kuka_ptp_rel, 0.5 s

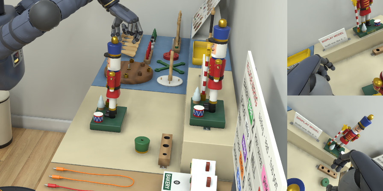R joints 128 21 -98 91 89 -87 75, 553 -46 390, 0 0 -100, 99 -13 0, 38, tips 14 20 124, 24 73 125, 7 73 125, -10 41 65, -22 40 58. L joints 132 54 -114 115 89 -62 70, 526 174 312, 1 -24 -97, -100 -4 0, 47, tips 15 -4 124, 15 -89 125, 6 -43 74, -10 -40 66, -22 -39 60. Torso joints 650. Base. Camera 668 -1728 953, -2 90 -42, 100 5 5

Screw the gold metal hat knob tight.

R: PTP_REL {A1 -1.57, A2 0.32, A3 0.15, A4 -7.39, A5 -0.75, A6 0.66, A7 -7.51}
R: GRIP(38.8)
R: SET_ring({ring_x 0.0, ring_y -1.0, ring_z -0.1})
R: SET_little({little_x 0.4, little_y -1.0, little_z 1.3})
